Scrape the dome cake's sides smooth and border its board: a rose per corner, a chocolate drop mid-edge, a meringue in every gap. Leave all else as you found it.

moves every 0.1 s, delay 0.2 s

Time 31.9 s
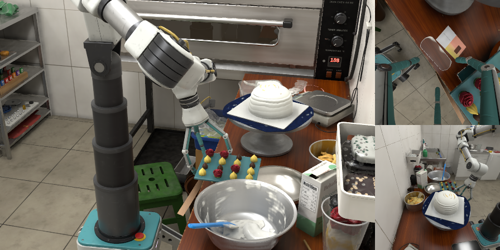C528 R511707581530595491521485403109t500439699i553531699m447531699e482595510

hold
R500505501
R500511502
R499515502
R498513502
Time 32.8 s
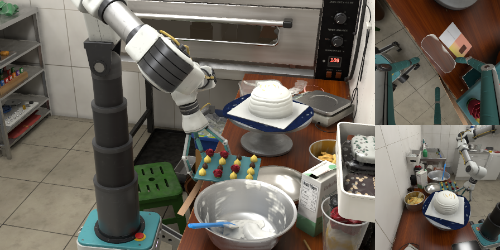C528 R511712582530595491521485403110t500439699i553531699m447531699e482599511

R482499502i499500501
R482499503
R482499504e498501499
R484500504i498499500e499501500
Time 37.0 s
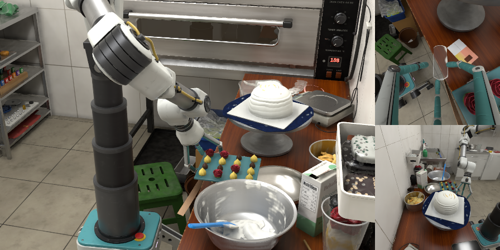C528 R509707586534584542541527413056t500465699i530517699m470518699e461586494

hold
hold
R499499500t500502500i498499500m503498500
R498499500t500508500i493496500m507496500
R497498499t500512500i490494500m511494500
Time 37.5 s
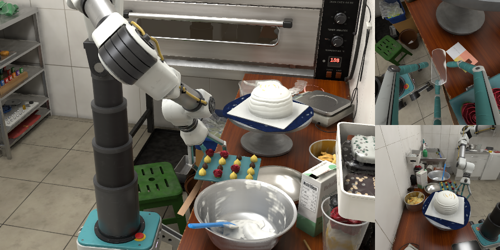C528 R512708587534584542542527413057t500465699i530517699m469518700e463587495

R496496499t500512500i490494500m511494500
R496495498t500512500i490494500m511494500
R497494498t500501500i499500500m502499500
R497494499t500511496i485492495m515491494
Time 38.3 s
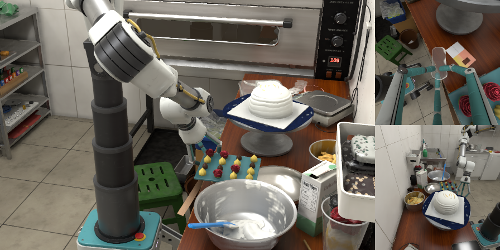C528 R510705586534584542542527413014t500486698i512506698m489506698e461585494

R499489501t500535484i457475475m543475474
R499488501t500522490i470485484m532482482
R499489502500500500500t500515495i479491491m523487489
R500489503t500508498i487496496m513491494
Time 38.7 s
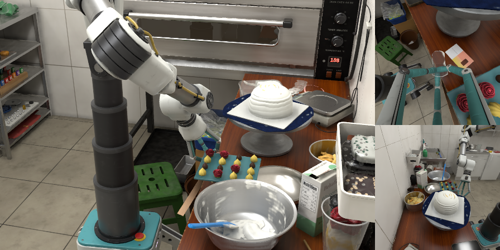C528 R510702586534584542542527413000t500494695i505499695m496503696e460583493

R501489504t500503500i492499498m508494497
R501491504t500501500i496501499m505496498
R500493504t500499501i498502500m503498499
R500495503t500498501i500503501m501499499
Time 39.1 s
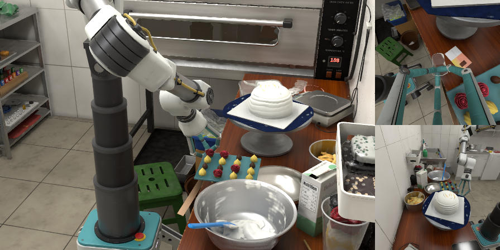C528 R511699586534584543542527413000t500493697i505500696m495503697e460581492

Rt500497502i502504502m500499500
Rt500497501i502504502m499499500
Rt500497501i503503501m499500500
Rt500500501i500502500m501500500
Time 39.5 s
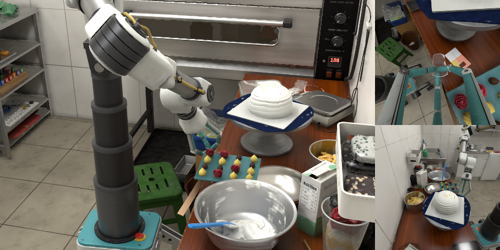C528 R511698587534584543542527413004t500490698i507502697m493504698e460580492

Ri500501500m501500500
Rt500501500m505497499
Ri500501501m510494499
Rm513492498
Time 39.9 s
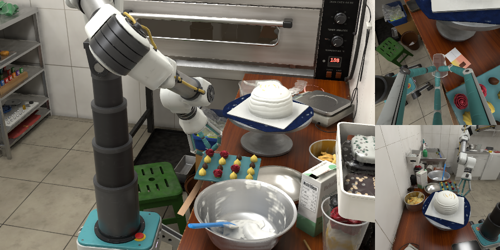C528 R511697587534584543542527413006t500489699i508504698m492504699e460580492

Rm515491496
Ri497501500m515491494
Ri496501499m514492492
Rm510494493
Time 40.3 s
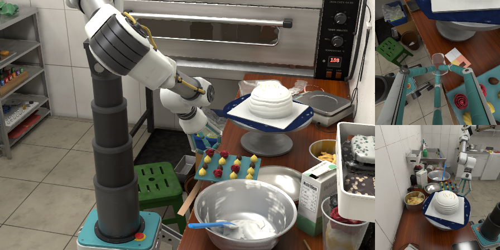C528 R511697587534584543542527413005t500488699i511503699m497502700e460580492

Ri495502499m507496494
Rm505497495
hold
Rm501500500
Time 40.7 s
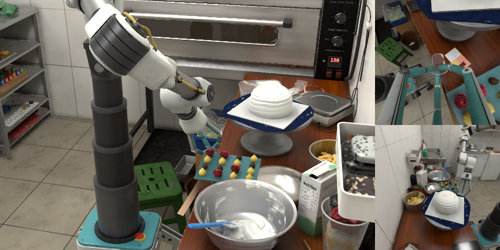C528 R511697587534584543542527413005t500488699i511502699m497502698e460580492

Rm502499501
Rm503498501
Rm507496499
Ri498500500m509494497
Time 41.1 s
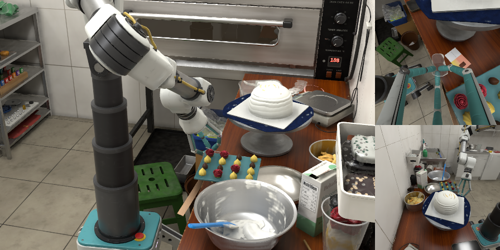C528 R511697587534584543542527413005t500488699i509504699m494503699e460580492

Rm514492492
hold
Rm513492492
Ri496502499m514492491
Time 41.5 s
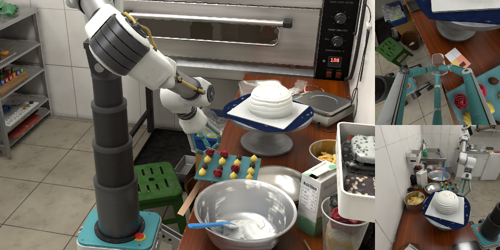C528 R511697587534584543542527413004t500488699i510502699m497502699e460580492

Ri496503499m515491491
Rm516491490
hold
hold
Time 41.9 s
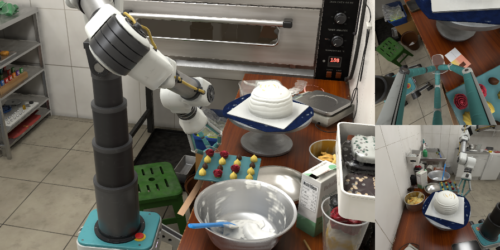C528 R511697587534584543542527413004t500488699i511502699m498501697e460580492

hold
hold
R501487505
R503473507e499484497
R504458509e496475494
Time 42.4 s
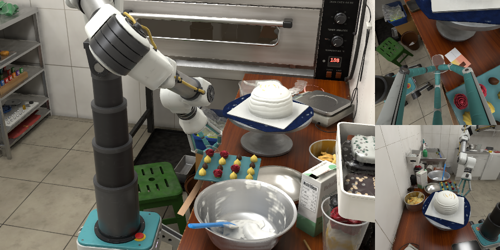C528 R511697587534584543542527413004t500488699i511502699m499501697e460580492

R502450507
R502446503498501503500
R504446499495503506500
R515449498490506511500
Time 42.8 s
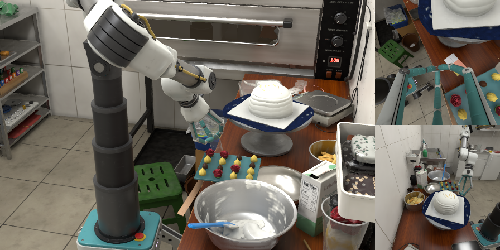C528 R512687588534584543542527413004t500487699i512502699m499501696e459575491

R527452499485508515500
R536455499482510518500e559463529
R540456500480511519500
R535456503483510516500
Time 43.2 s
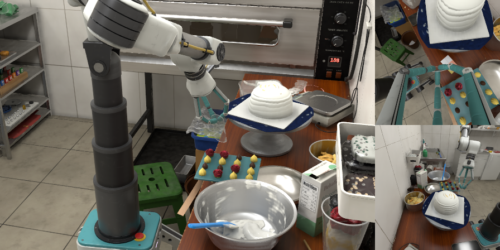C528 R516670587528590533534523409004t500487699i512502699m499501696e463565492

R529457506487508512500
R519463507492505507500
R512471506
R506481504
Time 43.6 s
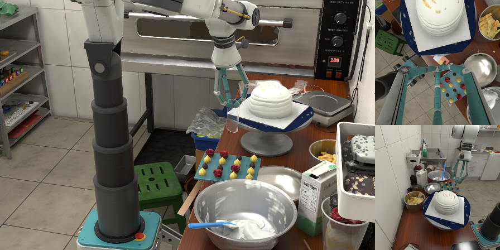C528 R527657586512599512521509403004t500487699i512502699m499501696e482553503

R502490502499500500500
hold
hold
hold
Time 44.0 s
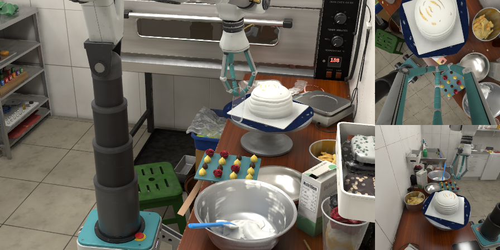C528 R530650587509599508518506402004t500487699i512502699m499501696e485549506

R507501509501500499500
R515503516501501498500
R524505525502501497500e520501517
R530506530502501497500
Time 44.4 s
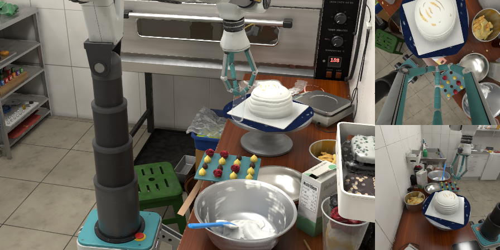C528 R532650588510599508518506402004t500487699i512502699m499501696e485549507

R533506532503499496500
R533506530503497496500
R531506523504491496500
R528506515504484496500
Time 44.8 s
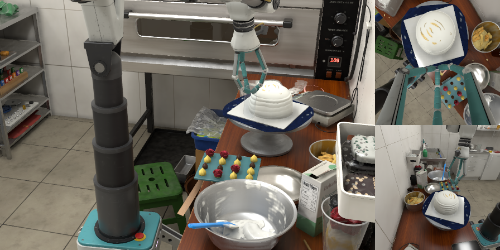C528 R542652597513599511518508402004t500487699i512502699m499501696e493550514

R525503504503473497500
R523501495502465498500
R523499490501459499500
R524499491501457499500
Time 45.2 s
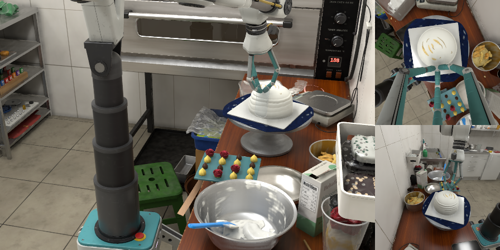C528 R551654602513598517538511408004t500487699i512502699m499501696e497554518

R525499494501456499500
R526499497500456499500e515514515
R526499501500456500500
R526499504500456500500
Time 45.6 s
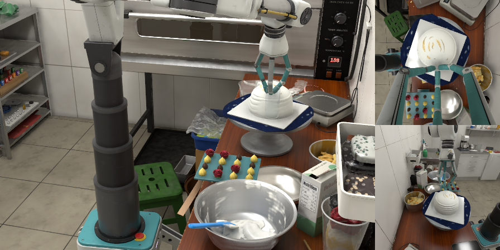C528 R559654599504597522576512436004t500487699i512502699m499501696e498560518

R525500508500456500500
R524499511500456499500
R522498514500456499500
R520498516500457499500
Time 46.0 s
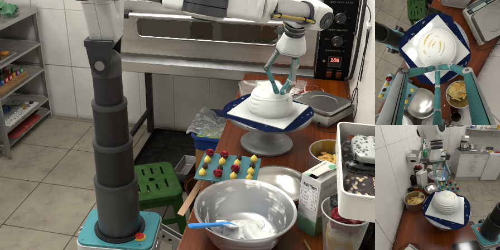C528 R567654600492597522597512480004t500487699i512502699m499501696e505564527

R514499514500466499500
R509499511500477499500
R504498511500484499500e508519517
R502498508499488499500e502542513
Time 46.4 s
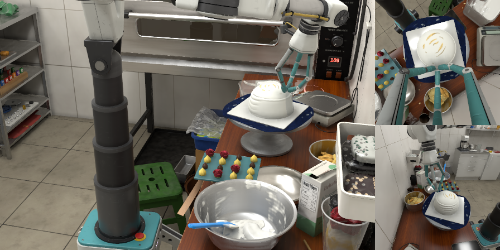C528 R573654604484597517596511525004t500487699i512502699m499501696e512567540

R499495508497488496500e499542507
R494487511494485490500e497523499
R488479515492481484500
R483476518491479480500
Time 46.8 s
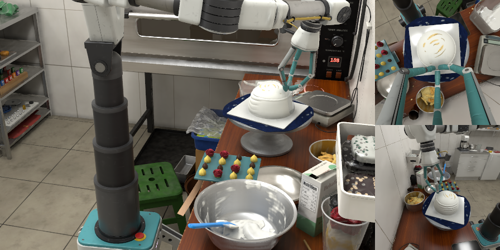C528 R574654606484598513592510539004t500487699i512502699m499501696e513576544

R484480514492485483500
R489488507495496490500
R493495500498510496500
R494498496500522499500
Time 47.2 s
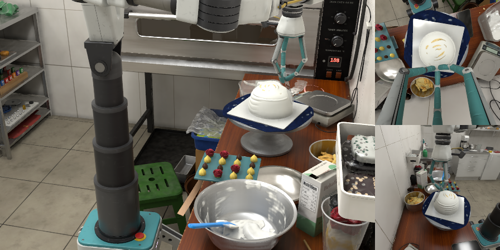C528 R570647610503600502583496556004t500487699i512502699m499501696e512574540

R492499493500532500500
R489498492500540500500
R487499492500545500500
R485499493500548500500
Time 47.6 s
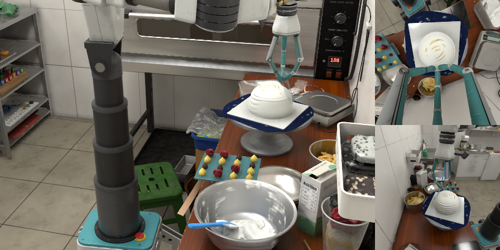C528 R569646608505600501594495534004t500487699i512502699m499501696e511573538

R484499494500549501500
R482499497500549501500
R482499499500549500500
R482499501500549500500
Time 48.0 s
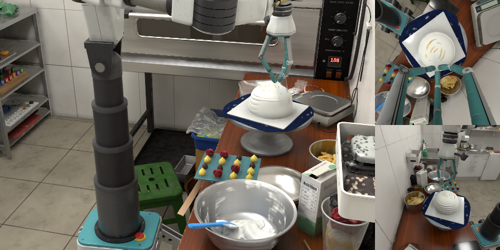C528 R564646605504600498598495482004t500487699i512502699m499501696e509573535

R483499503500549500500
R483499506500549500500
R484499509500549500500
R485499511499549500500
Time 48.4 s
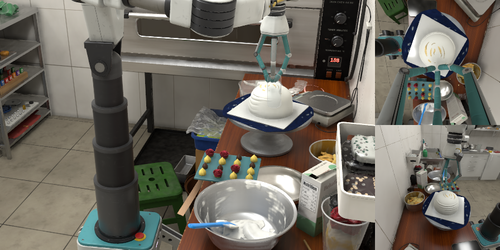C528 R559646605503600496574496433004t500487699i512502699m499501696e508575533

R487499512499549500500
R488499513500549500500
R490499515500549500500
R491499516500548500500
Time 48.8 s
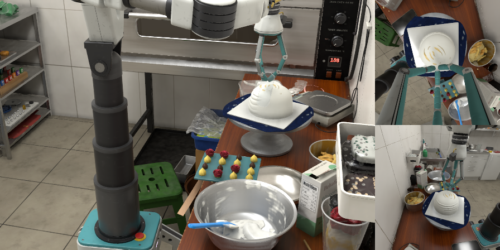C528 R554646608500600495527495404004t500487699i512502699m499501696e509576535

R494499517500548500500
R496499518500549500500
R498499518500549500500
R500499518500549500500
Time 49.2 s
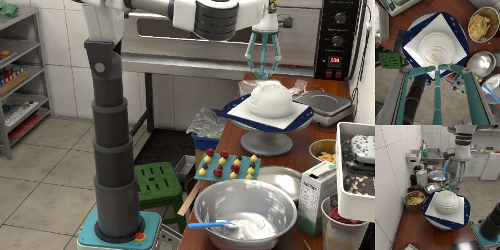C528 R551646613498600496473495404004t500487699i512502699m499501696e510578538

R503499517500549500500
R505499517500549500500
R508499515500549500500
R509499514499549500500
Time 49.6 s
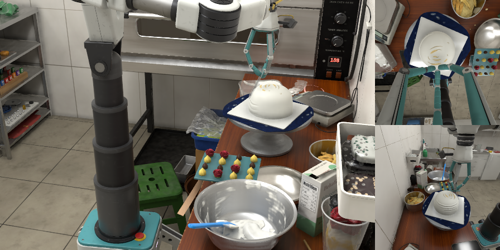C528 R551646619495600498426495433004t500487699i512502699m499501696e512580542

R511499513499549500500
R512499511500549499500
R513499509500549499500
R514499507500548499500
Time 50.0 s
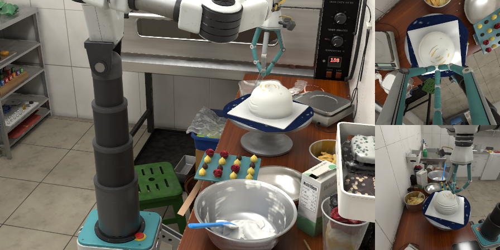C528 R555646623495600500402495482004t500487699i512502699m499501696e513582546

R515499505500548500500
R516499503500548500500
R516499500500549500500
R515499498500549500500
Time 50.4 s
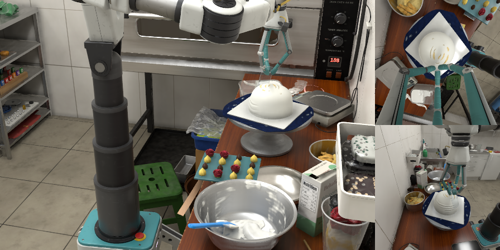C528 R560646625496600503407495536004t500487699i512502699m499501696e514583549

R514499496500549499500
R513499494500549499500
R513499491500549500500
R511499490500549500500
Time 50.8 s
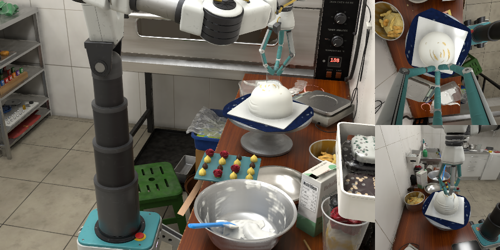C528 R565646624498600505440495580004t500487699i512502699m499501696e514584550

R509499488500549500500
R507499487499548500500e496508495
R505499486500548500500e495509493
R504498485500548500500e495507492
